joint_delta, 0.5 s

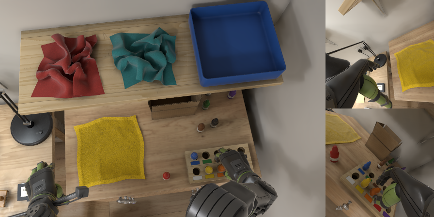R joints 141 31 115 114 -81 -54 -139, 280 -570 76, 4 0 -100, 98 -18 4, 35, tips 15 22 124, 23 71 125, 6 72 125, -10 41 66, -21 39 59. L joints 99 3 -88 92 -118 91 -92, 483 -94 178, 0 0 -100, -100 0 0, 96, tips 15 12 123, 21 -106 124, 4 -106 125, -13 -107 122, -28 -104 102. Torso joints 403. Base. Camera 283 -323 1044, 27 -17 -95, -50 -86 1

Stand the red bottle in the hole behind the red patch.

R524413488552476493541501t500500500i500501500m500500500r500500500l500500499 L500500500500500499500500
